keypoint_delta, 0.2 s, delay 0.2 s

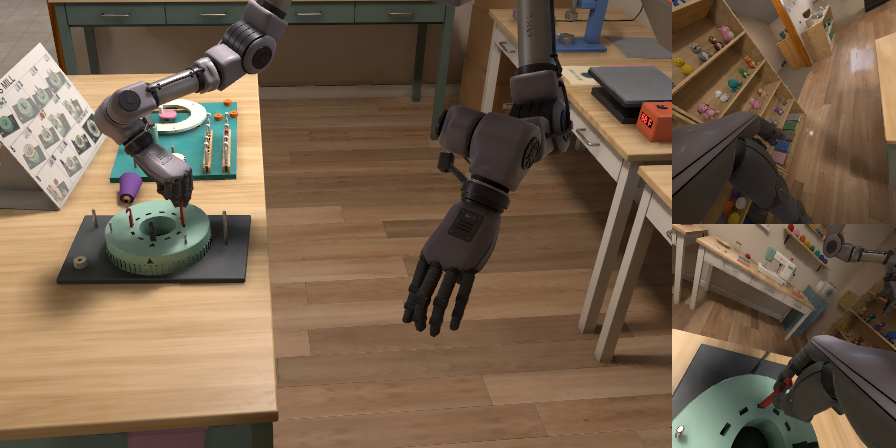R -311 821 1324, 9 100 -1, 91 -9 -39, 0, tips 15 38 124, 21 53 125, 5 44 63, -12 43 56, -28 40 51. L 157 620 771, 0 100 0, 62 0 78, 96, tips 15 12 123, 26 -105 124, 5 -106 125, -16 -106 122, -40 -102 103. Base. Camera 947, 2 55 84, 100 -3 0

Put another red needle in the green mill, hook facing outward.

R500510501501501500501501500t503511496i499490495m500500500r500500500l500500500 L500500500
